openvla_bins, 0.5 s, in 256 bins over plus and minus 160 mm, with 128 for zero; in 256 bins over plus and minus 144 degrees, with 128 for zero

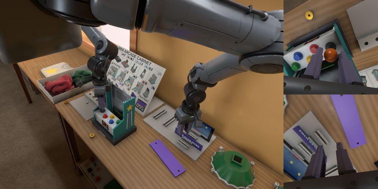R 183 159 783, -6 80 60, -95 15 -29, 25. L -197 43 880, -5 79 61, -14 -61 78, 33. Base. Camera 728, 6 -80 -60

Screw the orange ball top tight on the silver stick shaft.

128 128 128 128 128 128 68 128 128 128 127 135 134 80 128 128 128
